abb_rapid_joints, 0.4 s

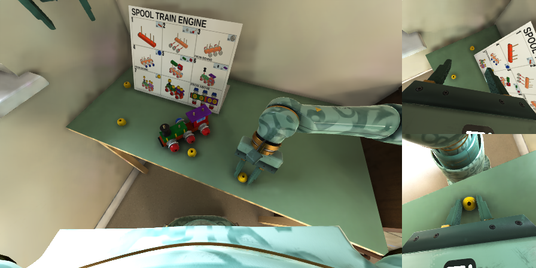R joints 89 51 -94 131 -108 89 -99, 311 -135 18, -43 24 -87, 50 86 -1, 34. L joints 147 46 -111 98 -126 108 43, 613 304 315, 44 25 -86, 51 -86 1, 78. Torso joints 172. Base. Camera 213 -1 447, 51 -1 -86, -1 -100 0
T_ROB_R: MoveAbsJ [88.5,50.7,-93.6,131.1,-108.3,89.0,-99.4], vmax, fine, tool0;
T_ROB_R: g_MoveTo 33.7;
T_ROB_L: MoveAbsJ [147.3,45.9,-111.1,97.6,-125.9,107.9,43.2], vmax, fine, tool0;
T_ROB_L: g_MoveTo 77.5;
Set_torso [172.1];
Set_base [0.0,0.0,0.0];

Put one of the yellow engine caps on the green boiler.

T_ROB_R: MoveAbsJ [88.5,50.7,-93.7,131.0,-108.3,89.0,-99.5], vmax, fine, tool0;
T_ROB_R: g_MoveTo 19.1;
Set_base [0.1,0.0,0.0];
